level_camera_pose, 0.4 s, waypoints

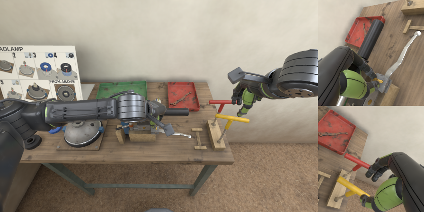R 255 342 315, 1 100 0, 17 0 99, 35, tips 15 22 125, 24 72 125, 6 72 125, -10 40 66, -21 39 59. L -14 458 331, -9 99 7, -56 1 -83, 0, tips 16 -38 124, 17 -56 125, 7 -45 62, -10 -43 56, -22 -42 51. Base. Head 0 47. Camera 1356, 0 73 68, 100 0 0
R564585329501600500517500599035t500500500i500500500m500500500r500500500l500500500 L497615333491599507444501417000t500500500i500500500m500500500r500500500l500500500 B500500500 E500500

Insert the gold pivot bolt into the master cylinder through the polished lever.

L496617333t501487496i502514494m500500501r500501500
